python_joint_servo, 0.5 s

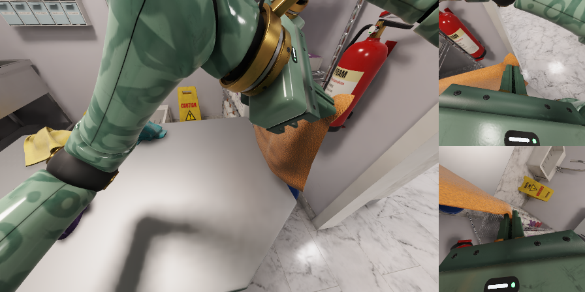R joints 138 33 -100 65 -103 87 -127, 718 -220 1131, 56 19 -81, 54 65 53, 3. L joints 95 -6 -47 110 97 -94 -166, 386 -191 1122, 7 -87 -48, -85 20 -49, 3. Torso joints 179. Base. Head -10 42. Camera 224 -15 1218, 73 -13 -67, -17 -98 0
right.servo_j([2.416, 0.568, -1.746, 1.130, -1.792, 1.511, -2.212])
right.gripper.move(0.003)
left.servo_j([1.666, -0.108, -0.821, 1.927, 1.698, -1.636, -2.892])
left.gripper.move(0.003)
torso.move(0.179)
base.move(0.000, 0.000, 0.000)
head.move(-0.174, 0.730)

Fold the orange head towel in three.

right.servo_j([2.416, 0.568, -1.746, 1.130, -1.793, 1.508, -2.208])
right.gripper.move(0.005)
left.servo_j([1.667, -0.110, -0.820, 1.925, 1.703, -1.635, -2.896])
left.gripper.move(0.001)
